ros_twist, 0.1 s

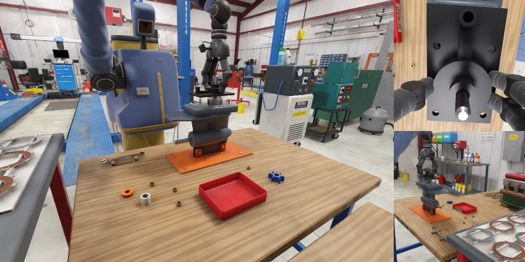R 594 139 306, -1 -1 -100, -100 2 1, 64, tips 0 -42 176, 15 45 178, -15 45 178. Camera 1212 -310 384, -81 48 -33, 50 87 2

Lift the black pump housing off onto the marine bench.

twist: {linear: {x: -0.003, y: 0.000, z: 0.227}, angular: {x: 0.00, y: 0.00, z: 0.00}}
gripper: {position: 0.050}
thumb: {thumb_x: 0.000, thumb_y: 0.000, thumb_z: 0.000}
index: {index_x: 0.000, index_y: 0.000, index_z: 0.000}
middle: {middle_x: 0.000, middle_y: 0.000, middle_z: 0.000}
